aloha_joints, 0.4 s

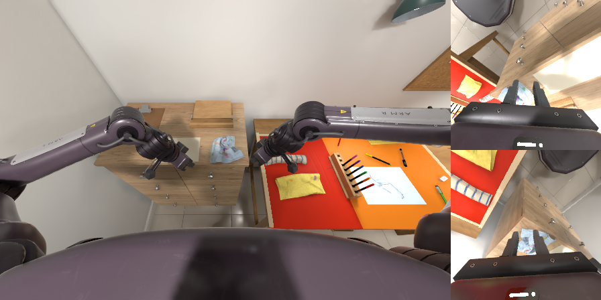R joints 101 52 -115 123 -53 -13 113, 441 -126 1006, 27 24 -93, -69 73 -1, 30. L joints 60 59 -69 126 -74 -22 105, 422 148 1005, 27 -23 -93, 67 74 1, 30. Torso joints 830. Base. Head 0 56. Camera 126 1 1529, 56 0 -83, 0 -100 0
[1.049, 1.032, -1.202, 2.191, -1.289, -0.387, 1.833, 0.27, 1.761, 0.904, -2.011, 2.152, -0.930, -0.225, 1.977, 0.27, 0.830, 0.000, 0.000, 0.000, 0.000, 0.977]

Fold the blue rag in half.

[1.226, 0.820, -1.386, 1.954, -1.281, -0.320, 1.733, 0.27, 1.737, 0.728, -2.008, 1.916, -0.925, -0.079, 1.810, 0.27, 0.830, 0.000, 0.000, 0.000, -0.003, 0.977]
